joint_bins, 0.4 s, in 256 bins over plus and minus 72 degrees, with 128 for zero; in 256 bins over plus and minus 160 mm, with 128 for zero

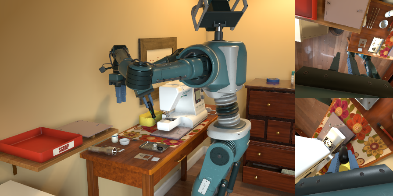R joints 91 22 -112 67 -77 89 76, 507 -185 948, -28 -18 -94, 51 81 -30, 25. L joints 82 77 -68 123 95 -102 46, 356 329 1098, 0 0 -100, -1 -100 0, 23. Torso joints 471. Base. Camera -393 1389 1382, 49 -85 -21, -87 -50 -2

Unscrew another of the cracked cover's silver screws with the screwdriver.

125 129 133 128 124 131 45 1 128 128 128 128 128 128 128 54 128 128 128 128
